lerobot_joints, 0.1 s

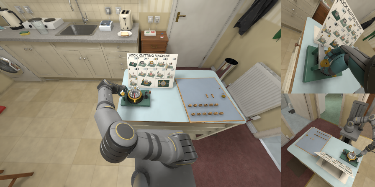R joints -98 55 -67 91 15 56 76, 422 305 124, 0 0 -100, 80 -61 0, 24, tips 12 20 105, 20 57 105, 5 56 106. Torso joints 536. Base. Camera 12 162 698, 59 1 -81, 2 -100 0
{"j1.pos": -98.1, "j2.pos": 55.2, "j3.pos": -67.0, "j4.pos": 90.8, "j5.pos": 15.4, "j6.pos": 55.7, "j7.pos": 75.9, "grip.pos": 30, "thumb_x.pos": 11.6, "thumb_y.pos": 19.7, "thumb_z.pos": 104.8, "index_x.pos": 20.2, "index_y.pos": 56.8, "index_z.pos": 105.4, "middle_x.pos": 4.8, "middle_y.pos": 56.1, "middle_z.pos": 105.7, "t1.pos": 535.9, "forward.pos": 0.0, "left.pos": 0.0, "turn_left.pos": 0.0}

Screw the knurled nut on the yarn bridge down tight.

{"j1.pos": -99.4, "j2.pos": 39.3, "j3.pos": -61.9, "j4.pos": 107.1, "j5.pos": 8.9, "j6.pos": 28.5, "j7.pos": 48.5, "grip.pos": 33, "thumb_x.pos": 11.6, "thumb_y.pos": 18.3, "thumb_z.pos": 104.8, "index_x.pos": 20.2, "index_y.pos": 59.3, "index_z.pos": 105.4, "middle_x.pos": 4.8, "middle_y.pos": 57.9, "middle_z.pos": 105.7, "t1.pos": 535.9, "forward.pos": 0.0, "left.pos": 0.0, "turn_left.pos": 0.0}
